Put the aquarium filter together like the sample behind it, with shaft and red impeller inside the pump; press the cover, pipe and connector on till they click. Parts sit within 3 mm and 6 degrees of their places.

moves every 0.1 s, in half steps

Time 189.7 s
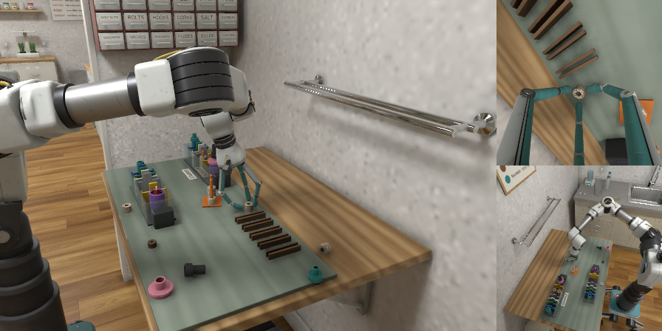C522 R499627495529595514419517556035t500476699i521512699m479511699e478523403

R497468500499498499500t500499501i501500501e496480496
R499460501497496500500t500497501i502501501m498502501
R499458501494490503500m498501500
R500466503490484508500
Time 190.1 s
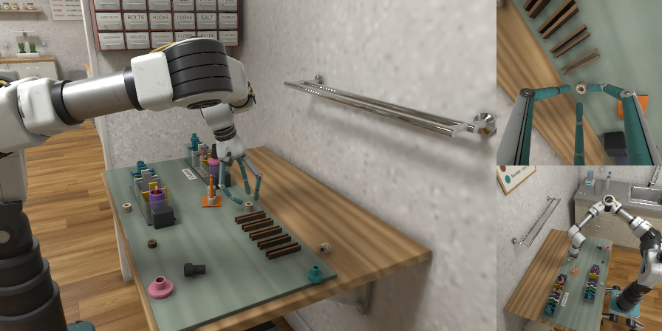C522 R499621495528595513417517553039t500474700i522513700m478513700e478520403

R503478503486476512500
R504490504484470515500
R504498504484464518500
R504500504483460519500
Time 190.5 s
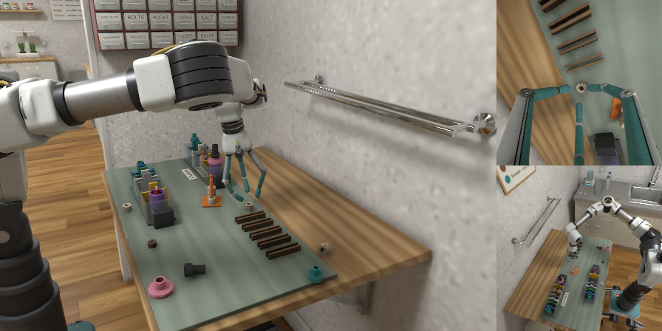C522 R499620495518598508408513537040t500474700i522513700m477513699e478521404

R504500504484460521500
R504500504485460519500
R504500504488464519500
R502498504491470516500
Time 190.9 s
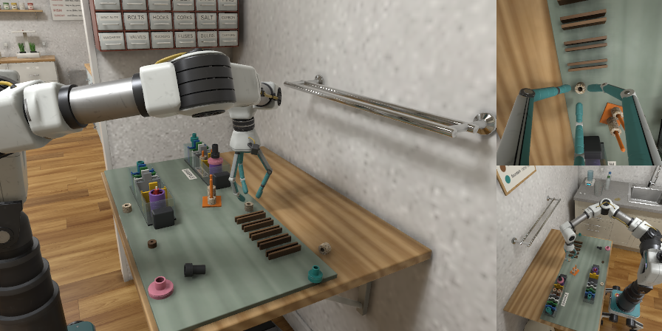C522 R499620495505600503401505516040t500474700i522513700m477513699e479525408

R500498503492476512500
R500500503495484509500
R499498501496490504500
hold
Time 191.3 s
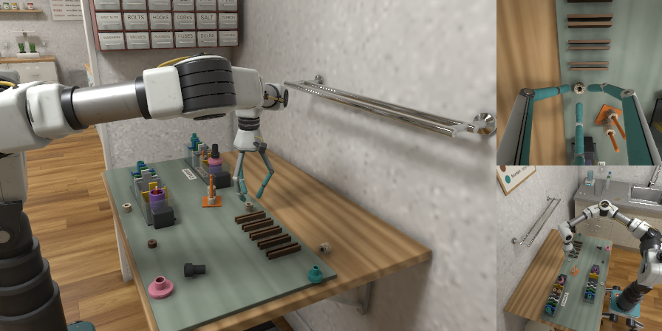C522 R499620496500600500400500506040t500474700i522513700m477513699e479527411

R497498500
hold
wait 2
R497502500
R497506500
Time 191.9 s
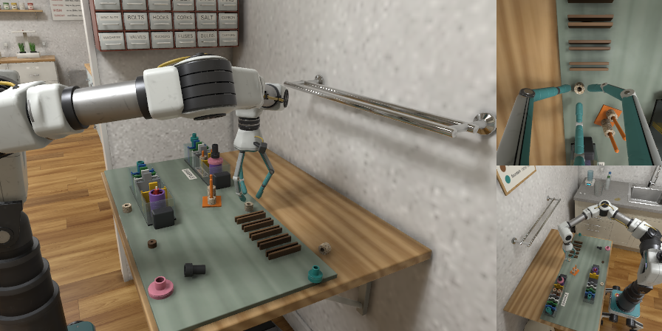C522 R499620495500600500400500506040t500474700i522513700m477513699e479527411

R496520499
R496532499
R496540499
R497540500t500504500i497498500m502499500
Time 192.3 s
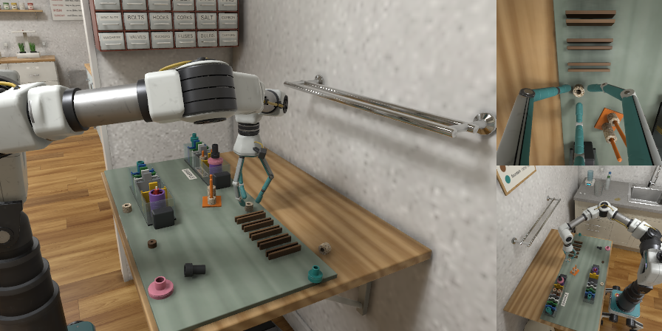C522 R499625495500600500400500506040t500474700i522513700m477513699e479529411

R497530500t500506500i495497500m504498500
R497518500t500506500
Rt500506500i495497500m504498500
Rt500506500i495497500m504498500
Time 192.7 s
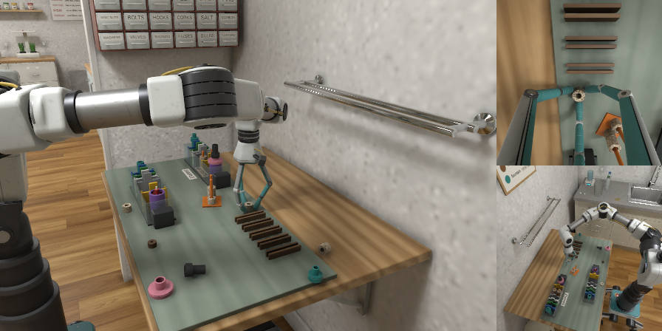C522 R499629495500600500400500506028t500481700i517510700m481511699e480531412

Rt500506500i495497500m504498500
Rt500506500i495497500m504497500
Rt500503499i496498499m503498499
Rt500508497i490494496m510494497
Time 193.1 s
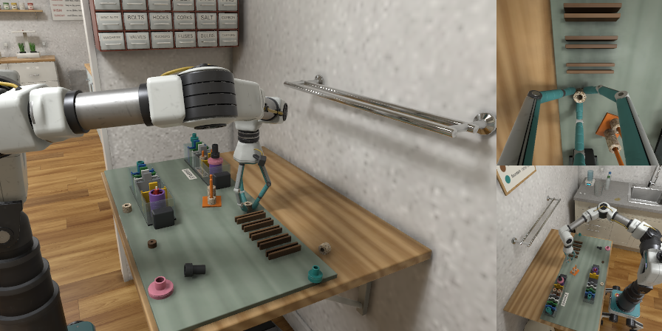C522 R499629495500600500400500506021t500485700i514508700m483510700e480531412

Rt500513494i483490492m516490493
Rt500514494i482490492m518489492
R497496500
R497492500t500512496m518489493
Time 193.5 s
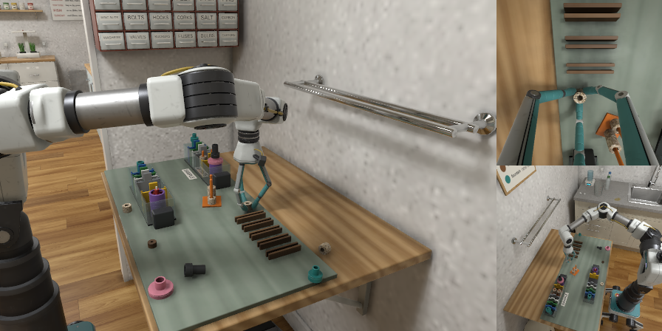C522 R499629495500600500400500506018t500487698i513507699m484510699e480531412

R497478500500498500500m517490493
R493458502
R483440504500490500500
R468428509500482500500e494462495
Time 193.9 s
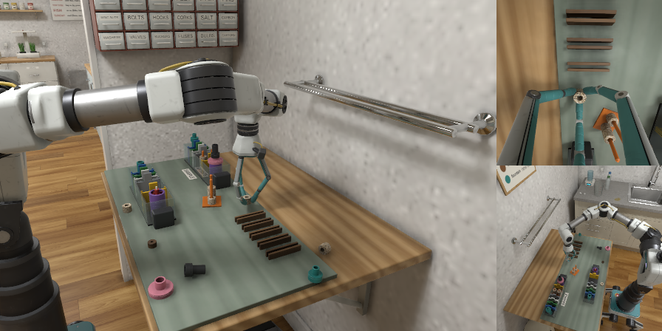C522 R498623495500600500400500503018t500487698i513507699m484510699e479529411

R450426514500470500500
R436430517500462500500
R425438521499454501500
R419444521499452501500
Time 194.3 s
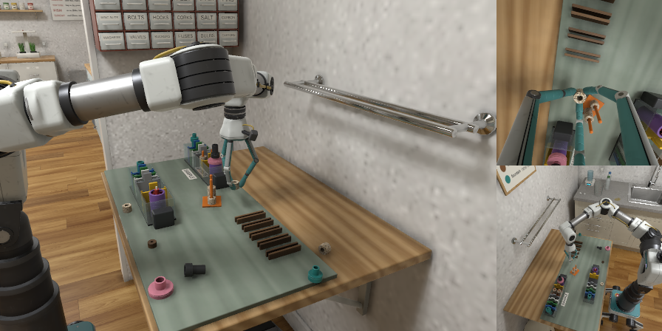C522 R488612498500600500402500482018t500487698i513507699m484510699e478522411

R419446521499452501500
R422448521500452500500
R429454519500456500500
R440462516500464500500i483492493m518490493
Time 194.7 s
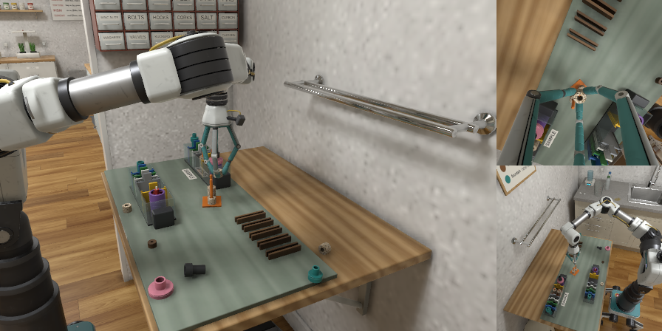C522 R476604501500600500410500457018t500487698i513507699m484510699e477518413

R454480512500472500500
R468502509500482500500
R482516505
R490518502
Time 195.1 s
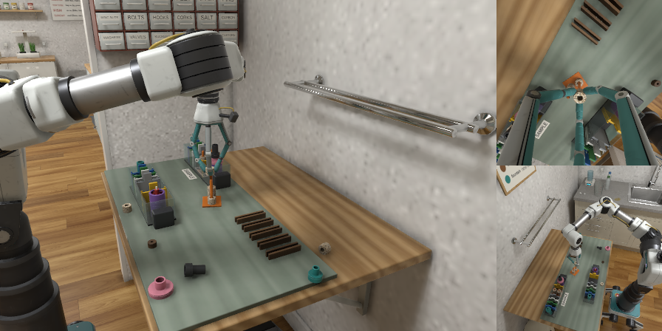C522 R471604502500600500415500448018t500487698i513508699m484510699e477517415

R496512502500498500500
hold
hold
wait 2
Rt500511497i482492493
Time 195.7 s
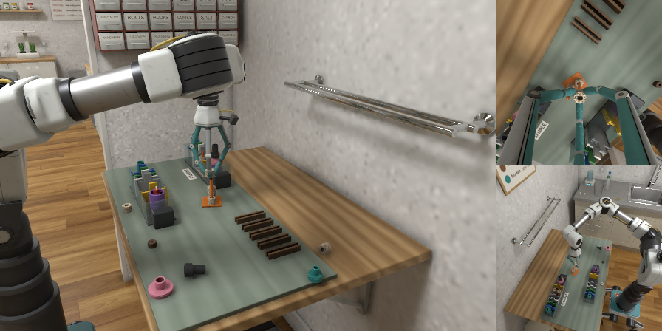C522 R471606503500600500415500447018t500487698i513508699m484510699e477518415

hold
hold
R497500500
R500504500
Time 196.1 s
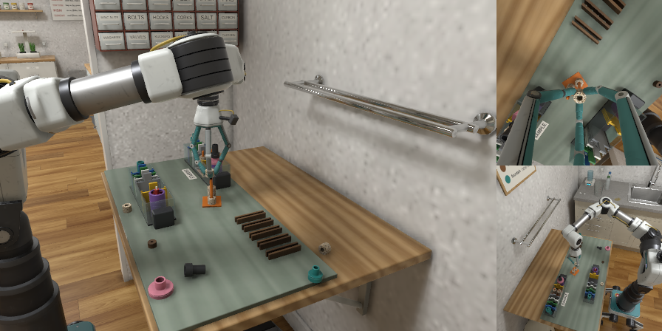C522 R471606503500600500415500447019t500486699i512508699m484510699e477518415

R501512501
R503522500
R500532500
R500544500e504520504
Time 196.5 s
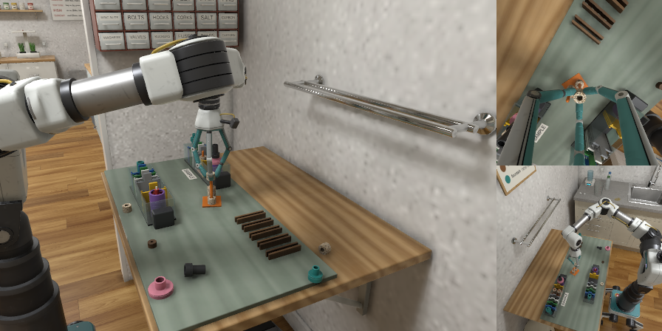C522 R472609503500600500415500447019t500486699i512508699m484510699e477520415

R497556500e505524507
R497564500
R497558500
R497548500
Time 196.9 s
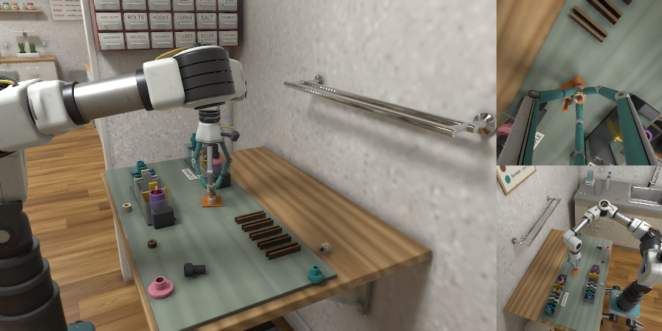C522 R472619502500600500415500447019t500486699i512508699m484510699e478524416

R499532501
R497518503
hold
R497502500
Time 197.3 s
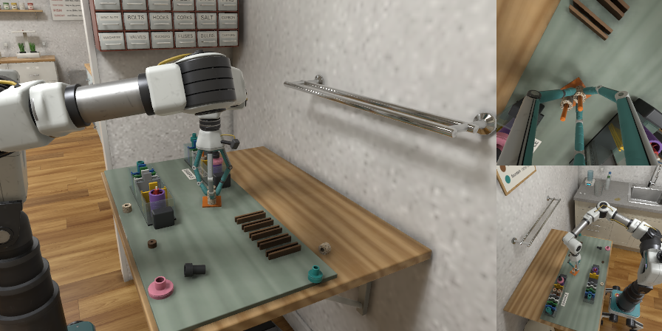C522 R472623503500600500415500447019t500486699i512508699m484510699e479526417

Rt499511497m519491493
hold
hold
hold
